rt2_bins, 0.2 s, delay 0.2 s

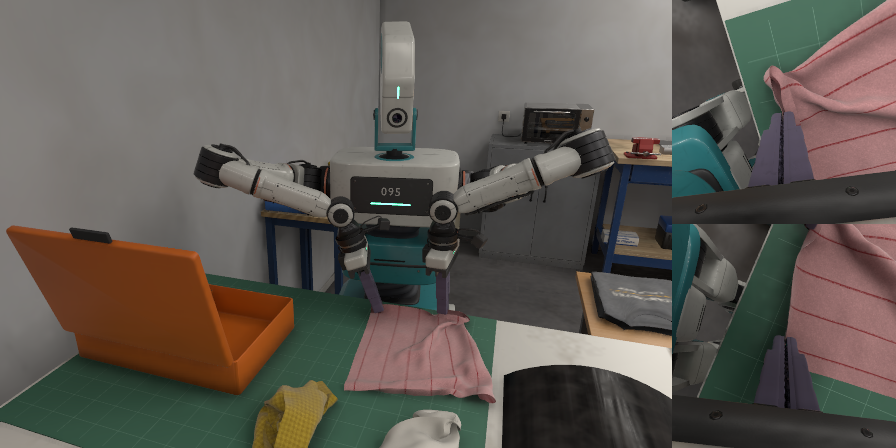R 264 -16 27, -4 34 -94, 99 11 0, 2. L 255 140 33, -6 6 -100, 97 -25 -7, 2. Base. Camera 1317 96 629, -92 -19 -34, -19 98 -1

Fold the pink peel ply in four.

0 129 129 130 128 128 127 255 128 131 133 124 131 101 254 128 128 128
